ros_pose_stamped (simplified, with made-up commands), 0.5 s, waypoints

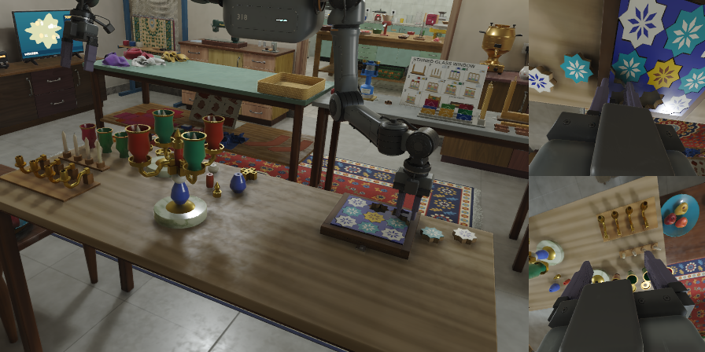R 405 -473 357, 31 -3 -95, -19 -98 -3, 94. L 327 534 53, 0 0 -100, -12 -99 0, 30. Base. Camera 1406 461 605, -86 -28 -42, -33 94 6
right_pose: {position: {x: 0.4046, y: -0.4729, z: 0.3574}, orientation: {x: 0.983, y: -0.096, z: 0.157, w: 0.001}}
right_gripper: {position: 0.0940}
left_pose: {position: {x: 0.3265, y: 0.5337, z: 0.0527}, orientation: {x: 0.998, y: -0.058, z: -0.002, w: 0.000}}
left_gripper: {position: 0.0295}
base: {forward: 0.0000, left: 0.0000, turn_left: 0.000}

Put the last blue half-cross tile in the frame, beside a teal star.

right_pose: {position: {x: 0.4042, y: -0.4728, z: 0.3575}, orientation: {x: 0.983, y: -0.096, z: 0.157, w: 0.001}}
left_pose: {position: {x: 0.3264, y: 0.5334, z: 0.0416}, orientation: {x: 0.998, y: -0.063, z: -0.001, w: 0.000}}
left_gripper: {position: 0.0395}
